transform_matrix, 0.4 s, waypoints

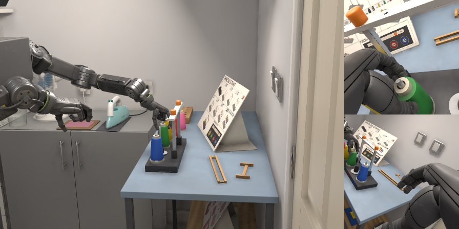R 409 -189 1141, 6 47 -88, 79 52 32, 57, tips 13 5 105, 20 74 105, 6 74 106, -8 34 56, -18 33 50. L 577 339 973, 13 -23 -97, -87 -49 0, 37, tips 12 -13 105, 20 -63 106, 5 -63 105, -8 -35 47, -18 -35 43. Base. Camera 845 -1246 1449, -14 96 -25, 99 13 -3
right matrix: -0.607 0.793 0.058 0.409 0.719 0.516 0.465 -0.189 0.339 0.324 -0.883 1.141; gripper: 0.057; thumb: 0.013 0.005 0.105; index: 0.020 0.074 0.105; middle: 0.006 0.074 0.106; ring: -0.008 0.034 0.056; little: -0.018 0.033 0.050
left matrix: 0.477 -0.870 0.125 0.577 -0.839 -0.493 -0.229 0.339 0.261 0.004 -0.965 0.973; gripper: 0.037; thumb: 0.012 -0.013 0.105; index: 0.020 -0.063 0.106; middle: 0.005 -0.063 0.105; ring: -0.008 -0.035 0.047; little: -0.018 -0.035 0.043
base: 0.000 0.000 0.000

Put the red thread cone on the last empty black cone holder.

right thumb: 0.013 0.004 0.105; little: -0.018 0.033 0.049
left matrix: 0.477 -0.870 0.125 0.578 -0.839 -0.493 -0.230 0.339 0.261 0.005 -0.965 0.972; gripper: 0.057; thumb: 0.012 -0.004 0.105; index: 0.020 -0.074 0.106; middle: 0.005 -0.074 0.105; ring: -0.008 -0.034 0.052; little: -0.018 -0.034 0.047
